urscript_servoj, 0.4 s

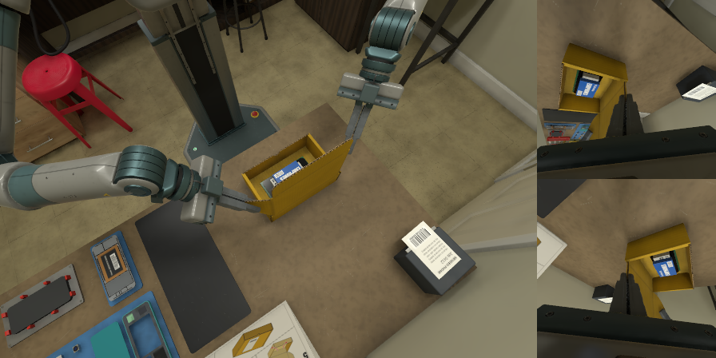R joints 39 48 -57 120 52 -58 8, 577 -129 147, 40 51 -76, -80 60 -2, 2. L joints 54 54 -76 119 55 -47 12, 581 149 148, 39 -52 -76, 81 59 2, 2. Torso joints 804. Base. Camera 737 -153 718, -33 15 -93, 55 84 -6
servoj([0.6839, 0.8356, -0.9910, 2.0975, 0.9083, -1.0112, 0.1419]) # right
rq_move(251) # right
servoj([0.9452, 0.9426, -1.3280, 2.0725, 0.9669, -0.8138, 0.2170]) # left
rq_move(251) # left
set_torso([0.804])
set_base([0.000, 0.000, 0.0000])

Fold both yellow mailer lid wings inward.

servoj([0.5385, 0.6454, -0.9467, 2.2642, 0.3543, -1.3990, 0.7331]) # right
rq_move(255) # right
servoj([0.7485, 0.7912, -1.2067, 2.2567, 0.4076, -1.2489, 0.9110]) # left
rq_move(255) # left
set_base([0.000, 0.000, -0.0002])
